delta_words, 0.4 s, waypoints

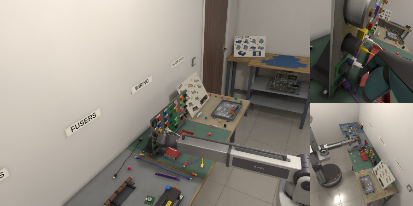R -14 1039 1290, -26 94 23, 52 -6 85, 8, tips 15 29 122, 15 66 123, 6 37 87, -8 31 78, -18 32 70. Base. Camera 1964, -3 47 88, 100 6 0

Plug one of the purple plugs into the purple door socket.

R left 17 down 60 away 16 tipnear 5 tipright 8 open 1t500500500i500500500m500500500r500500500l501500500 B500500500
